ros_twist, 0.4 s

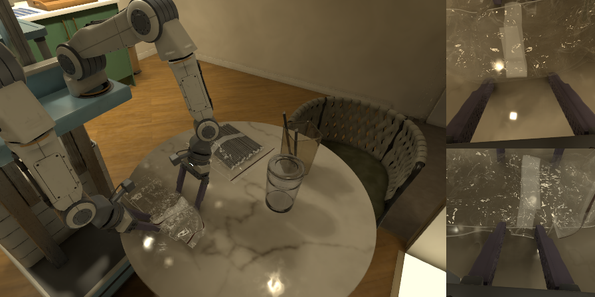R 651 28 766, 12 58 -80, 98 -20 0, 42. L 680 153 766, -7 -37 -93, -98 20 0, 80. Camera 1072 -223 1411, -43 63 -64, 83 56 0

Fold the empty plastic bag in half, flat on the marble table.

right_twist: {linear: {x: 0.000, y: 0.002, z: 0.000}, angular: {x: 0.00, y: 0.00, z: 0.00}}
right_gripper: {position: 0.042}
left_twist: {linear: {x: 0.000, y: 0.000, z: 0.000}, angular: {x: 0.00, y: 0.00, z: 0.00}}
left_gripper: {position: 0.080}
